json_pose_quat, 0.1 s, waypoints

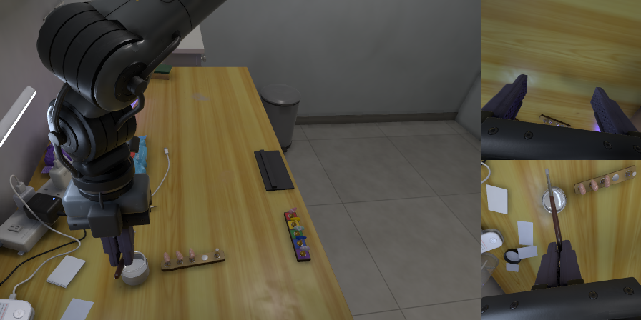R 609 -89 133, 0 11 -99, -100 0 0, 7. L 434 167 116, 12 0 -99, 0 100 0, 94. Base. Camera 512 207 540, -16 -76 -63, -99 16 7
{"right": {"position": [0.609, -0.089, 0.133], "rotation": [0.038, -0.706, 0.706, 0.038], "gripper": 0.007}, "left": {"position": [0.434, 0.167, 0.116], "rotation": [0.060, 0.000, 0.998, 0.001], "gripper": 0.094}, "base": [0.000, 0.000, 0.000]}

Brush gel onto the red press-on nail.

{"right": {"position": [0.608, -0.086, 0.145], "rotation": [0.092, -0.701, 0.701, 0.095]}}
